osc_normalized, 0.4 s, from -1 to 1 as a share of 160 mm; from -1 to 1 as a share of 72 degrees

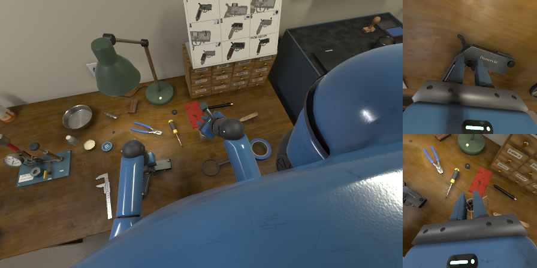R 434 -227 205, 69 8 -71, 37 -89 25, 19. L 419 60 39, 0 0 -100, -20 -98 0, 27. Base. Head -29 63. Camera 86 -31 872, 40 -22 -89, -48 -88 0

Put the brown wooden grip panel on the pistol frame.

[0.000, 0.000, 0.000, 0.000, 0.000, 0.000, 0.60, -0.002, 0.002, 0.060, 0.000, 0.000, 0.000, 0.43, 0.000, 0.000, 0.000, 0.000, 0.000]
